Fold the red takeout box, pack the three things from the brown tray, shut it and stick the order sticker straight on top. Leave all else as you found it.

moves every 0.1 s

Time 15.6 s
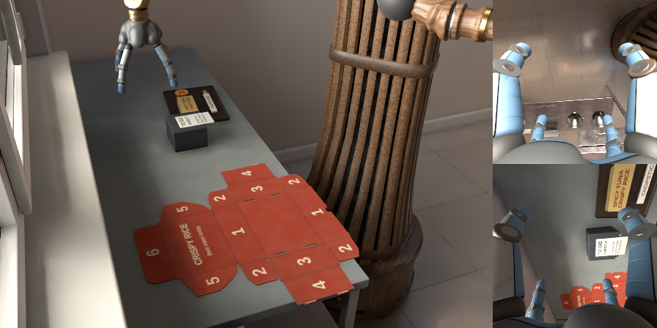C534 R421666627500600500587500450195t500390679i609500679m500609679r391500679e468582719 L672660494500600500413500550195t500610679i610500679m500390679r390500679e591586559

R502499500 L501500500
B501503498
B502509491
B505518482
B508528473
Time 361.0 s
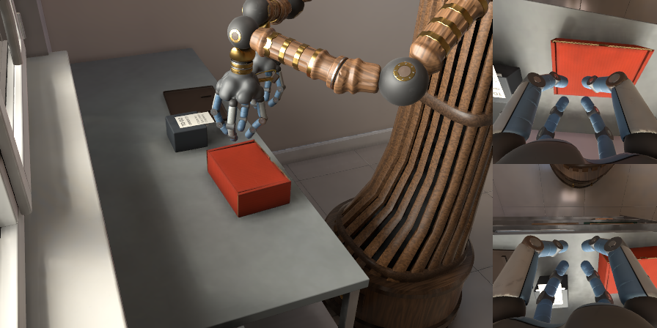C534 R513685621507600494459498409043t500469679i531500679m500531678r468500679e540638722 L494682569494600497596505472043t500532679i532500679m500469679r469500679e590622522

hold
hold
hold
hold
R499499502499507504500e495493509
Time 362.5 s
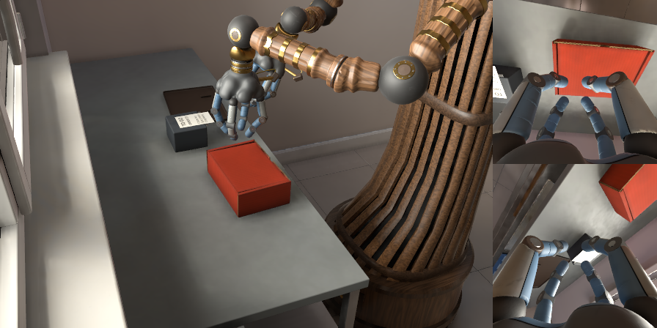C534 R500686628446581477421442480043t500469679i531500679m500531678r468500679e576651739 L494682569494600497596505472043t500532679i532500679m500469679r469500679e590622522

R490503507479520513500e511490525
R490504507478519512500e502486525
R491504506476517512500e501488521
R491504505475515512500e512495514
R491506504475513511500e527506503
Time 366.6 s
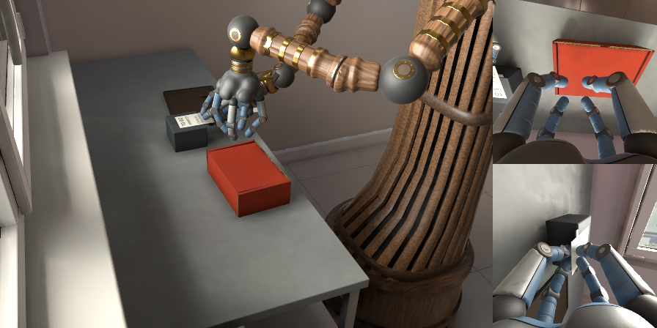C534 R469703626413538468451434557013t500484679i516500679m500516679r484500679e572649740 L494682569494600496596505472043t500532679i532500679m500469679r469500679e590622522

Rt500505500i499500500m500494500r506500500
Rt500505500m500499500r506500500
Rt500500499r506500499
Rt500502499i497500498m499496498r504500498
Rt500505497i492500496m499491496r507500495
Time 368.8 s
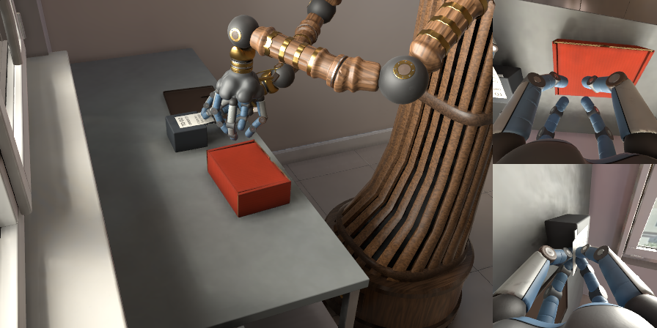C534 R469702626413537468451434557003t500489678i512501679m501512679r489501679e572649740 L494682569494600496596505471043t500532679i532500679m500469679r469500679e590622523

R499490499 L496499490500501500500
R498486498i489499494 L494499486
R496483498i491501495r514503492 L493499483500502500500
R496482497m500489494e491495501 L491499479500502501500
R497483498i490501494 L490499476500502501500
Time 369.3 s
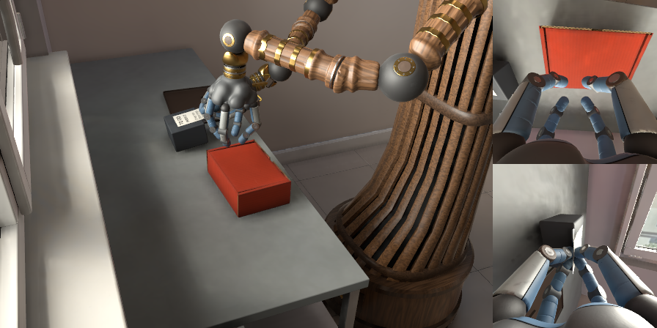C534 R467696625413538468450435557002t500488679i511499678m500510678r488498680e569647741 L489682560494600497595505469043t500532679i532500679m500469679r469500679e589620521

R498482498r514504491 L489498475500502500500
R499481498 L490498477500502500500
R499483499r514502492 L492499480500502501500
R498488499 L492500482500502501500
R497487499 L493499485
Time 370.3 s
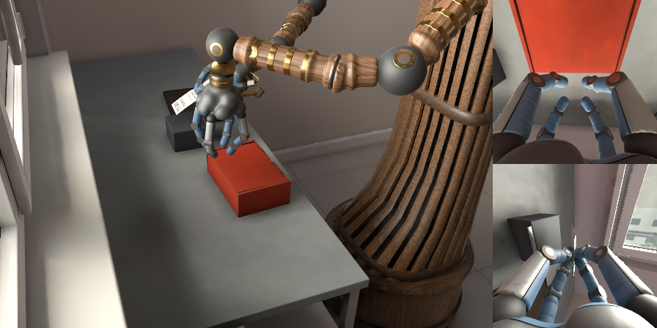C534 R464679624413538468451434557003t500488679i511500678m500510679r489499679e563643744 L482682546494600497593505464043t500532679i532500679m500469679r469500679e587615518

hold
hold
hold
hold
hold
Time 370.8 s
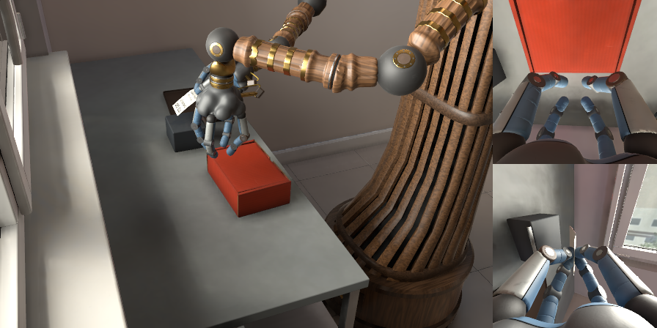C534 R464679624413538468451434557003t500488679i511500678m500510679r489499679e564643743 L482682546494600497593505464043t500532679i532500679m500469679r469500679e587615519

R502499501 L501499501
hold
hold
hold
R510498490
R521498479500499500500
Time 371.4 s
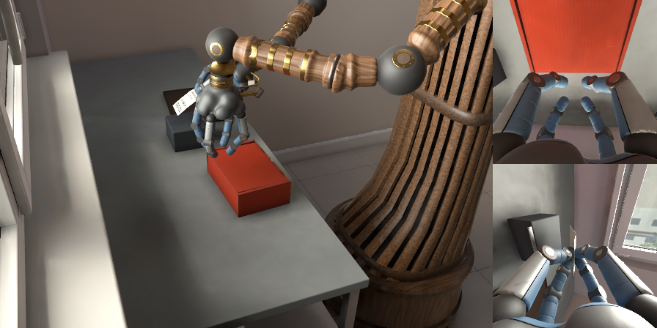C534 R466679623413538468451434557003t500488679i511500678m500510679r489499679e564644743 L482682547494600497593505464043t500532679i532500679m500469679r469500679e587615519

R530499469t500507496i492500495m500492495e502513480
R535499464500499500500e503515474
R538499461500499500500e506517471
R538499460500498500500i493500496
R536499460
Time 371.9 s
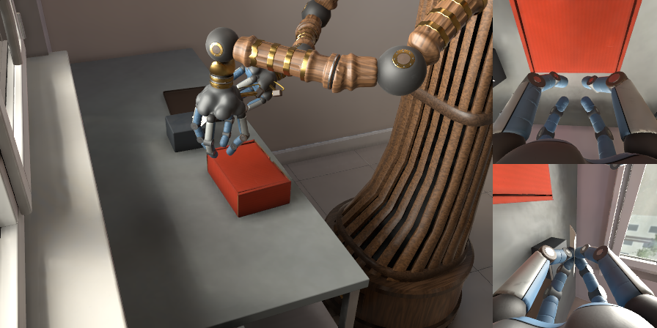C534 R482679605414538466449435556003t500489679i511500678m500511678r489499679e567652729 L482682547494600497593505464043t500532679i532500679m500469679r469500679e587615519

R534499459500499501500
R532499457
R529499455500498500500
R527500453
R524500454t500507496i492500495m500491495r510500494
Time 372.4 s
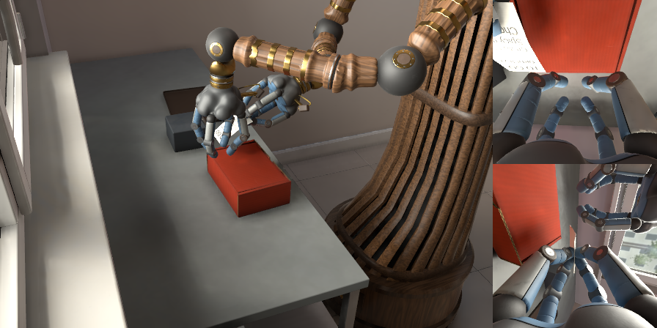C534 R500679578415538464448434554003t500489679i511500678m500511678r489500679e577661706 L482682547494600497593505465043t500532679i532500679m500469679r469500679e587615519

R522500460499499500500t500508496i491500495m500490495r511500494
R518499466t500509495i489500494m500488493r512500493
R514501471499498501500
R509510480
R503514489
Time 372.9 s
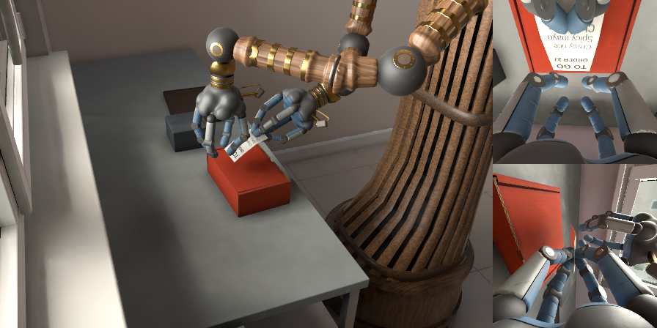C534 R509681560415538463447434554002t500489679i511500678m500510678r489500679e597667686 L482682546494600497593505464043t500532679i532500679m500469679r469500679e587615519

R500509496
hold
R500500502500500500500t500508495i491500495m500490494r510500494
Rt500506497i493500497m500492496r508499496
hold
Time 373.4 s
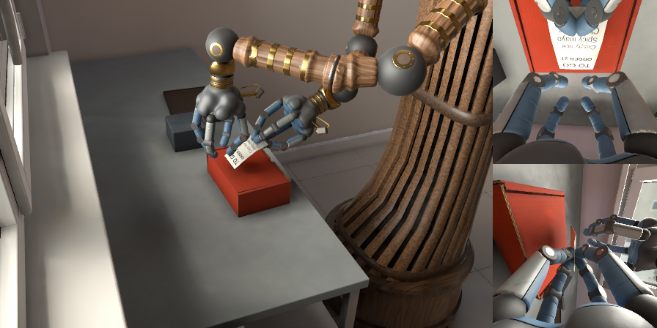C534 R509684558415538462447434554002t500489679i511500678m500510678r489499679e602667683 L482682547494600497593505464043t500532679i532500679m500469679r469500679e587615519

Ri493500496
Rr509500495
R500499504
R500499505
hold
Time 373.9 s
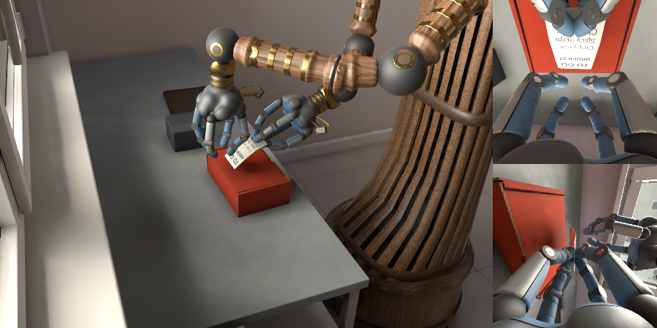C534 R509683559415537462447434554003t500489679i511500678m500511679r489499679e599667685 L482682546494600497593505464043t500532679i532500679m500469679r469500679e587615519

hold
hold
R501504502
R501509502500499500500
R501511502500499499500
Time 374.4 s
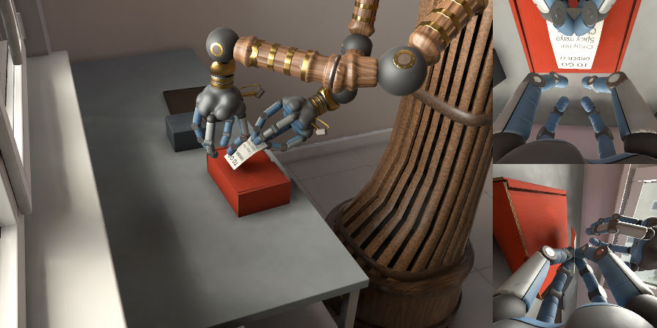C534 R509686559415538462447434553003t500489679i511500678m500511679r489499679e597667686 L482682546494600497593505464043t500532679i532500679m500469679r469500679e587615519

R501511503501499498500 L501501501
R502511503502499496500 L503511502e501502501
R503510503502500495500 L505521503e503506503
R504510502503500494500e523501488 L506525503e504509505
R504510502503500493500e532501483 L506523503
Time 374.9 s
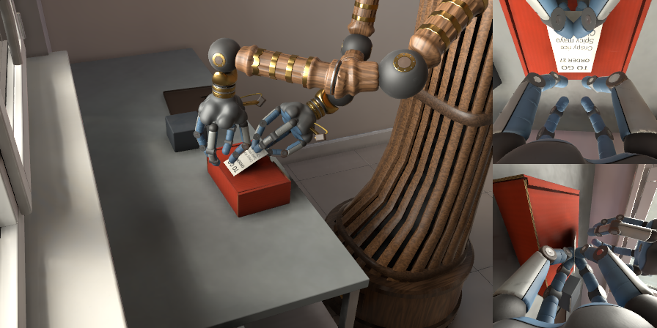C534 R510692559419545463441437550003t500489679i511500678m500511679r489499679e600667685 L484690547494600498593505465043t500532679i532500679m500469679r469500679e588617520

R503508503503500492500e541500476 L504513502
R503506503504500491500e546497469
R503503502t499507496i492500496
R501500501t499508495i491500495m500490494r510500494
R501500502500500500500t499507496i493500496m500492495r509500495
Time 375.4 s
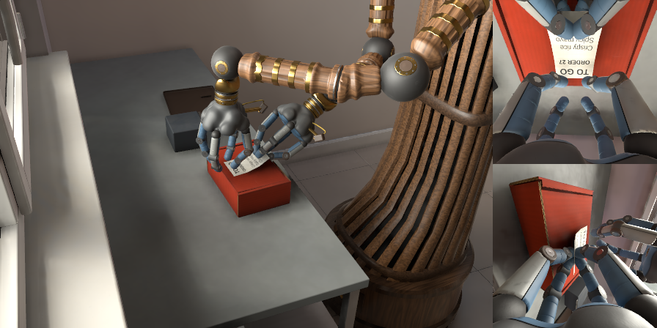C534 R511696559425556465435441548002t500489679i511500678m500511679r489499679e614666675 L485694547494600498593505465043t500532679i532500679m500469679r469500679e589619520

Rt499507496r508499495
Rt499507496m500492496
Rt499507496
L500499502
R502499501
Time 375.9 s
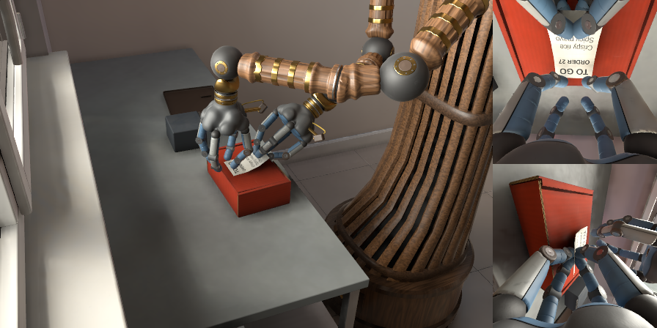C534 R511696560425556465435441548002t500489679i511500678m500511679r489499679e614666675 L484694548494600497593505464043t500532679i532500679m500469679r469500679e589619520

hold
hold
hold
L501503501
L501508501
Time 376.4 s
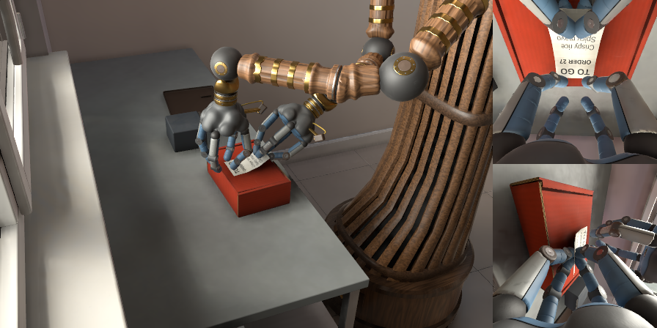C534 R511696559425556465435441548002t500489679i511500678m500511679r489499679e615666675 L484695548494600498593505465043t500532679i532500679m500469679r469500679e589619521

L501510502
L501509502
hold
Rt499505497i495500497m500494497r506500497 L501502501
Rt500502499i498500499m500498499r502500499
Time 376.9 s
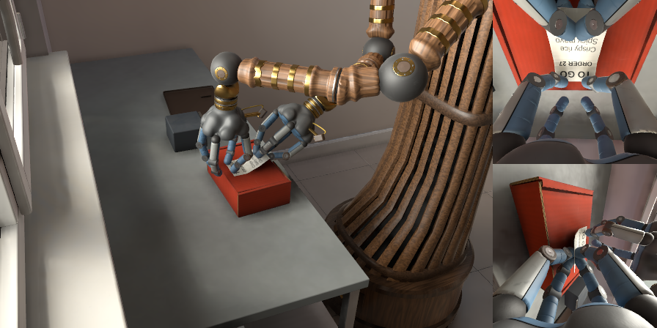C534 R511696560425556465435441548003t500488679i511500678m500511679r489499679e615666675 L484698548494600498593505464043t500531679i531500679m500469679r469500679e589620522

Rt500499500i501500500m500501500r499500500
Rt500499500i501500500m500501500
Rt500498500i502500500m500502500r498500500
Rt500497500i502500500m500502500r497500500
Rt500493500i505500500m500506500r493500500
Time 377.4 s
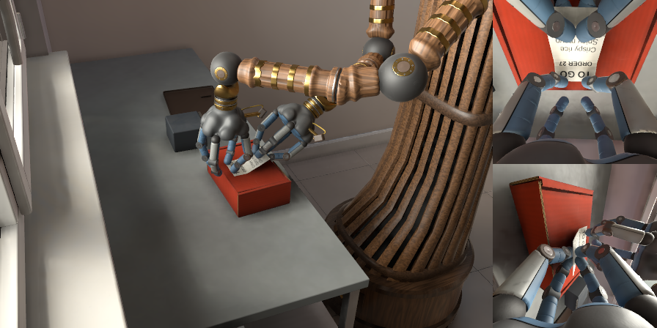C534 R511696560425556465435441548008t500487678i514500678m500514679r487498678e615666675 L484698548494600498593505464043t500531679i531500679m500469679r469500679e589620522

Rt500492500i505500500m500506500r493501500
Rt500491501r492502501
Rt500492502r491504502 Li500499500
Rt500493503r491505503
Rt500493503i501500500m500501500r490506503 Lt500500501i501498500
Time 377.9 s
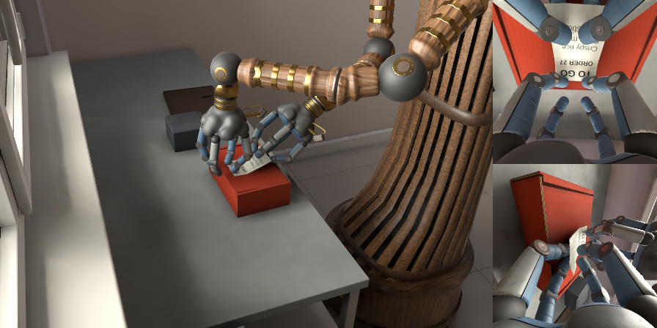C534 R511696560425556465435441548021t500478679i519500678m500519679r479500679e615666675 L484698548494600498593504464043t500531678i531501679m500469679r469500679e589620522

R502499502r495503502 L501502501
R506498504t500501499i497500499m500496498r504500498 Lt500501501
R511496506t500507497i492500497m500491496r511499496e473503520
R514494507t500510495i490500495m500489495r513499494e456502527 Lt500502501
R515494508t500506497i495500497m500495497r506499497e455499525
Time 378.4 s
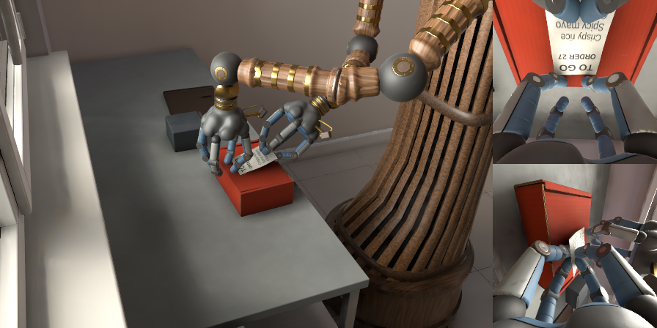C534 R515694561424555465435441548010t500483677i512500675m500512676r485501676e602667683 L485698548495600497593504465042t500531679i532499679m500469679r469500679e589620522

R514495512i499500499m500499499e467497520 Li500501500
R518491510t500501500r501499500e477497515
R516485516501499499500m500499500r501500500
R513480525501497498500t500499500m500499500r500501500 Lt500502501
R501480535502495497500i501500500m500501500r499500500
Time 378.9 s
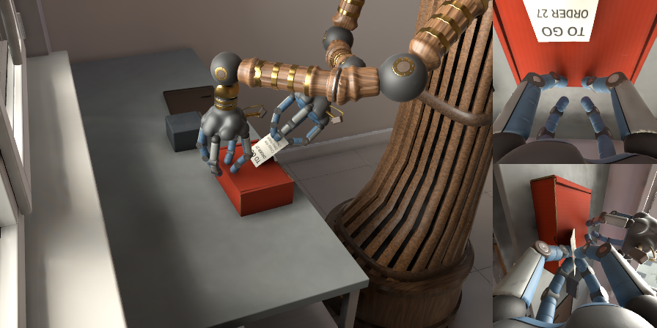C534 R523687570427557463432442545010t500483676i513499675m500512676r485501676e583664697 L485698548494600498593504464042t500531679i532500679m500469679r469500679e589620522

R488482541502493497500t500497500i502500500m500502500r498500500 Lt500503501
R480483543502492497500t500496500i503500500m500503500r497500500 Li499500501
R479483544503492497500m500503500r496501500
R479483543503491497500t500496501r496502501
R479482542502491497500 L501502500500500501500
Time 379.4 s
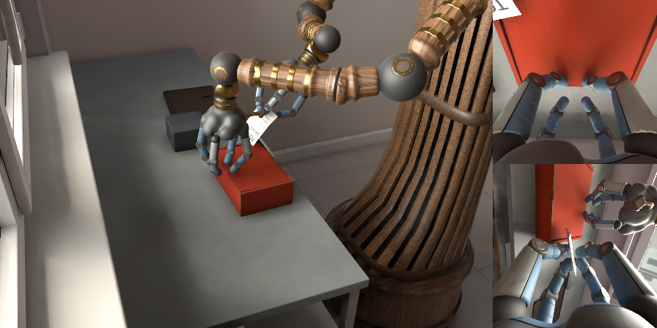C534 R513678593436562454423444531018t500478677i515499675m500516675r482501676e561650726 L484698548494600498593504464043t500532679i531501679m500469679r469500679e589620522

R480482542501492497500r499500500
R480483541501492498500
R483486535501492499500 Li501498500
R487489527500494499500e488467534
R493493516500497499500t500501500e491479519
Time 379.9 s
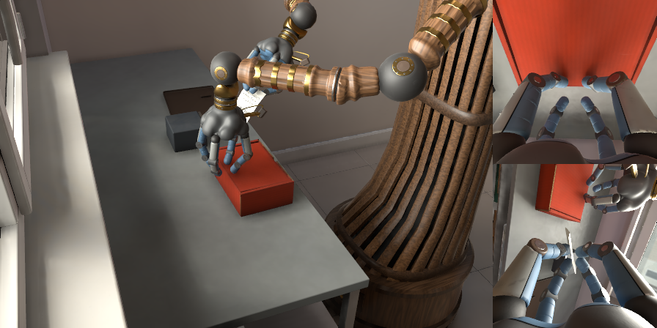C534 R505671611444564447419446520019t500477677i516499675m500516675r481501676e553631752 L484698548494600498593505464043t500532679i531500679m500469679r469500679e589620522

R498496506e496492506
Re498499499
hold
R501500499 Lt500501501
hold
hold
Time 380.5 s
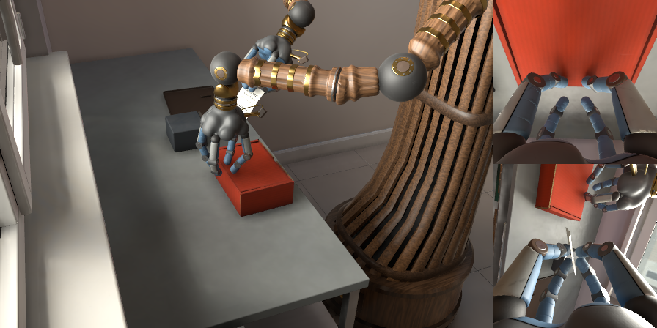C534 R504670612445564447418446520018t500478677i516499675m500516675r481501676e552629753 L484698548494600497593504464043t500532679i531500679m500469679r469500679e589620522

R500500498t500500499
R500500497 Li501500500
Li502500500
hold
Li500501500
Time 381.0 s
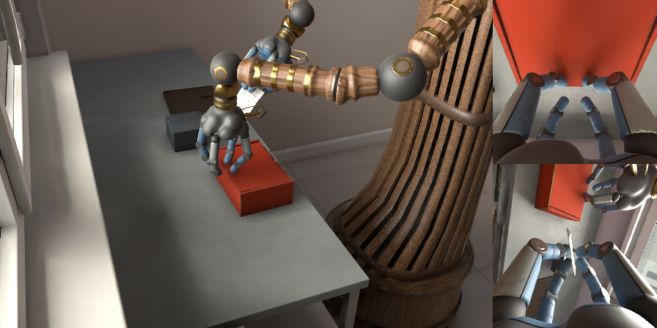C534 R504671612445564447418446520018t500478676i516499675m500516675r481501676e552629753 L484698548494600497593504464043t500532679i532499679m500469679r469500679e589620522

Rt500495503i505501504m500505504r496499503
Ri502501503m500502503r499499503 L501496500
Ri500500502m500500502 L501488500
Ri496500501m500496501r504500501 L501479499500501501500t500500499
Rt500499500i496500500m500496500r505500500 L502473499t500499499
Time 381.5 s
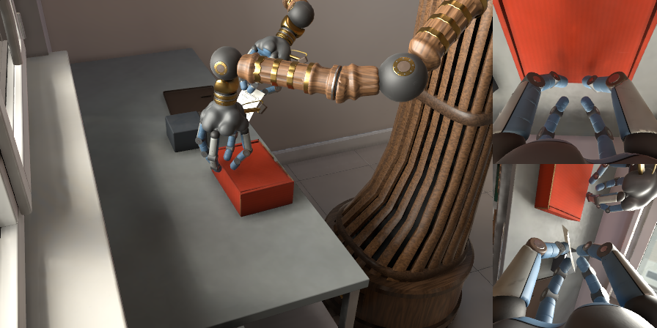C534 R504671612445564447418446520024t500474679i517500679m500517679r480500679e552629753 L484693548494600497593505464044t500533679i532500679m500469679r469500679e589619520

Ri495500500m500495500r505500500 L502471500500501500500e496488493
Ri495500500m500494500r506500500 L501471500500502500500e495487494
Ri495500500m500495500r506500500 L501480500e495491497
R501500500i494500499m500494499r506500499
Ri494500499m500498499r502500499
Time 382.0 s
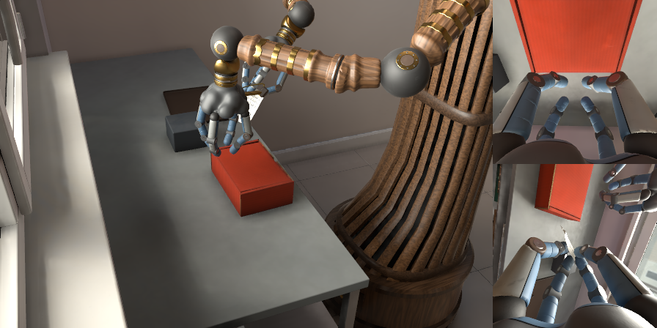C534 R504671612445564447418446520020t500473679i511499680m500512680r487500680e552629753 L484682548493600497592505462043t500532679i532500679m500469679r469500679e588615517

Rt500503499i495501497m500494497r506500497
Rt500506497i491501494m500490494r510500494
hold
Rm500490494
hold
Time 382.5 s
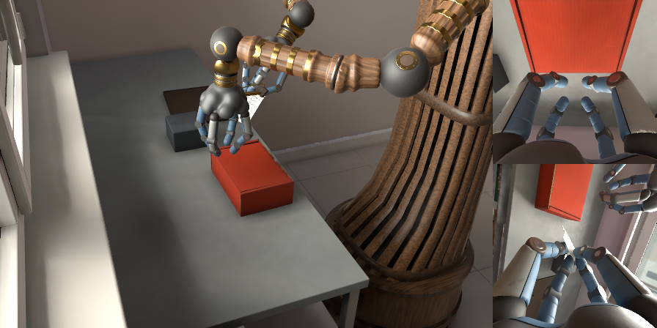C534 R504671612445564447418446520018t500473678i510499679m500511679r488500679e552629753 L484682548494600497592505462043t500532679i532500679m500469679r469500679e588615517

hold
hold
L501499499
R502499500
L502499499
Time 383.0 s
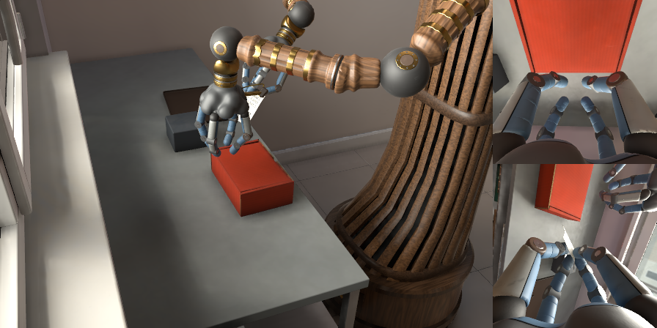C534 R504671612445564447418446520017t500474678i509498678m499511679r488499679e552629753 L484682548494600497592505462043t500532679i532500679m500469679r469500679e588615517

hold
hold
R504502486498505500500 L505505501501500498500t500498500i499500500m500501500r501500500
R506505472495511500500e514537461 L508510503502500495500t500495500i495500500m500505500r505500500
R508508459492516501500t500505498i492502495m501490494r509502495e509539448 L506507502502500496500
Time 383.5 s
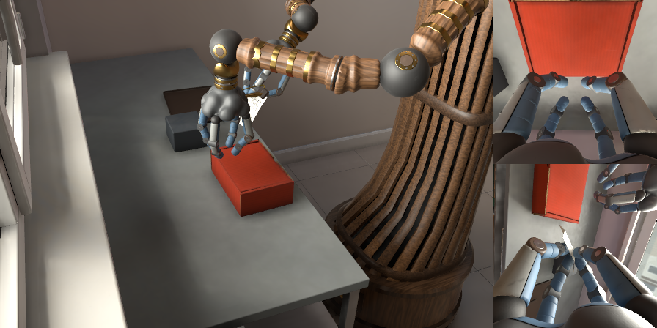C534 R505672606441563449420447528016t500475677i509498678m499510679r489498678e555637745 L486684549497600499592502462040t500530679i531500679m500470679r470500679e588616518

R509509452489519502500t500506498i490502494m501488493r511502494e500532440 Lt500496500i495500500m500505500r505500500
R510509452488518502500i489502494m501487493e503529440 L502500499t500498499i496500499m500504499r504500499
R510508456488516502500r512502494e519532443 Lt500499500i499500500m500501500r502500500
R509508460488515503500e534534445 Lt500498500i497500499m500503499r503500499
R509507461488514503500e541531447 Lt500501500i499500500m500501500r501500500
